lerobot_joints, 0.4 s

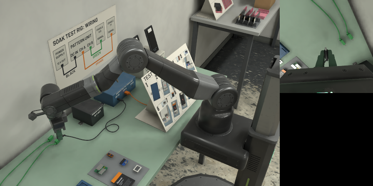R joints -44 66 45 0 69 -16, 604 431 108, 0 0 -100, 86 -51 0, 11. Torso joints 505. Base. Camera -215 1075 1074, 43 -68 -60, -85 -53 -1
{"j1.pos": -43.7, "j2.pos": 65.5, "j3.pos": 45.5, "j4.pos": 0.0, "j5.pos": 68.8, "j6.pos": -15.5, "grip.pos": 10, "t1.pos": 504.7, "forward.pos": 0.0, "left.pos": 0.0, "turn_left.pos": 0.0}

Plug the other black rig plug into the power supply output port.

{"j1.pos": -38.3, "j2.pos": 54.7, "j3.pos": 64.4, "j4.pos": 0.1, "j5.pos": 61.1, "j6.pos": 4.7, "grip.pos": 0, "t1.pos": 504.6, "forward.pos": -0.2, "left.pos": 0.0, "turn_left.pos": 0.0}
